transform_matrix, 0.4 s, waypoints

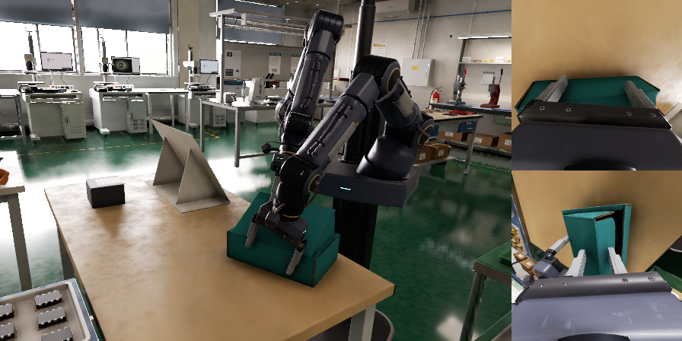R 445 -40 937, 47 2 -88, -88 -2 -47, 42. L 583 22 854, 1 -28 -96, 2 -96 28, 110. Base. Camera 1269 408 1290, -81 -52 -28, -55 84 4
right matrix: 0.026 -0.882 0.471 0.445 -1.000 -0.021 0.016 -0.040 -0.004 -0.471 -0.882 0.937; gripper: 0.042
left matrix: 1.000 0.018 0.008 0.583 0.019 -0.959 -0.282 0.022 0.002 0.282 -0.959 0.854; gripper: 0.110
base: 0.000 0.000 0.000

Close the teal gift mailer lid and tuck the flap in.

right matrix: 0.026 -0.841 0.541 0.439 -1.000 -0.023 0.011 -0.040 0.003 -0.541 -0.841 0.917; gripper: 0.041
left matrix: 1.000 0.021 0.004 0.582 0.021 -0.959 -0.284 0.022 -0.003 0.284 -0.959 0.854
